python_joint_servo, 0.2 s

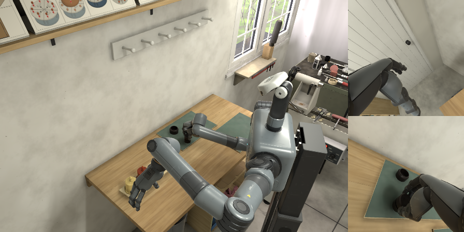R joints -7 12 -2 114 -19 -85 55, 473 -382 936, 0 0 -100, 61 -80 0, 34, tips 17 21 123, 26 72 125, 6 72 124, -14 43 57. L joints 76 96 -59 113 -108 97 -92, 508 340 1230, 0 -1 -100, -56 -83 1, 96, tips 17 13 122, 29 -106 123, 6 -107 125, -18 -107 121. Torso joints 774. Camera 237 1042 2169, 18 -78 -60, -97 -24 2
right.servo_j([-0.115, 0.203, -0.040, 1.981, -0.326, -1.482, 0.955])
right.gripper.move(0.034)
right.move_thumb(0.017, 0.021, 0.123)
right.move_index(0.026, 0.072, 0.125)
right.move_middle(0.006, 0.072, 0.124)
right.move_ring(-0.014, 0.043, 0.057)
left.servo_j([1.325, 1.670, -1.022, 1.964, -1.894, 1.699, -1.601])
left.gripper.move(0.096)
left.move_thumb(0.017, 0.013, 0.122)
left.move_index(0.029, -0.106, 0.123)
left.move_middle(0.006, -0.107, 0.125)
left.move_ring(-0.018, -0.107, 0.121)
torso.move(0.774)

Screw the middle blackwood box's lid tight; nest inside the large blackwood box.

right.servo_j([-0.186, 0.310, -0.022, 2.061, -0.108, -1.358, 0.713])
right.gripper.move(0.019)
right.move_thumb(0.022, 0.057, 0.110)
right.move_index(0.024, 0.052, 0.119)
right.move_middle(0.006, 0.055, 0.118)
left.servo_j([1.327, 1.672, -1.021, 1.969, -1.891, 1.701, -1.599])
